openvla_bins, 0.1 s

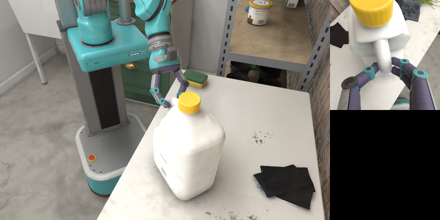R 18 -22 621, 20 98 8, -94 21 -25, 16, tips 0 -15 122, 10 15 123, -10 16 123. Camera 606, 0 -75 -66

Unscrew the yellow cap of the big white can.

128 126 130 128 130 130 3 128 128 128 128 128 128 128 128 128
